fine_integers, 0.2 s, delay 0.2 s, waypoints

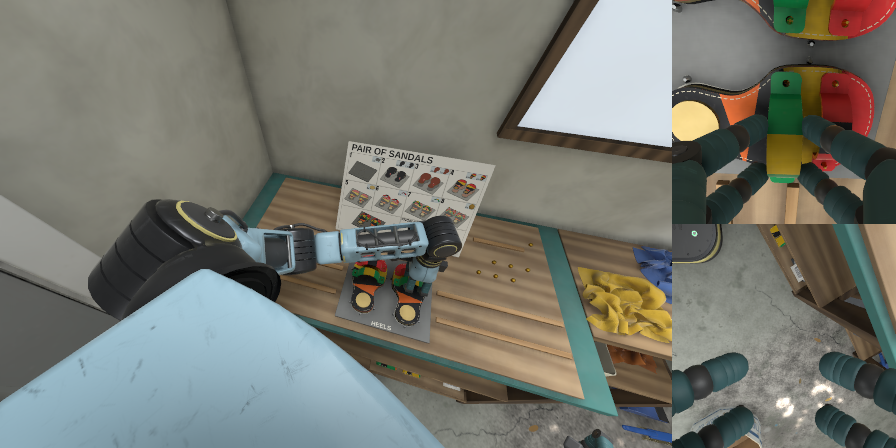R 342 -313 960, 18 0 -98, 98 -1 18, 38, tips 19 -27 111, 19 27 111, -19 27 111, -19 -26 111. L 452 98 931, 0 -1 -100, 85 53 0, 19, tips 18 18 131, 19 -17 131, -19 -18 131, -19 17 131. Base. Head 46 53. Camera 105 51 1564, 42 43 -80, 71 -70 0
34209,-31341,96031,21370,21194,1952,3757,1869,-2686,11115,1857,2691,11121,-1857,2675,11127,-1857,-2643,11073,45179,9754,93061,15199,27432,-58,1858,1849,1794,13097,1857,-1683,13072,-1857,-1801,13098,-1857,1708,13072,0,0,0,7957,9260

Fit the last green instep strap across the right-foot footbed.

34210,-31328,96035,21401,21199,1939,3756,1868,-2627,11102,1857,2770,11173,-1857,2666,11110,-1857,-2644,11078,45267,9700,91837,15137,27448,-99,412,1849,1571,13039,1857,-1237,12918,-1857,-1506,13003,-1857,1303,12939,-2,29,-2,7954,9259
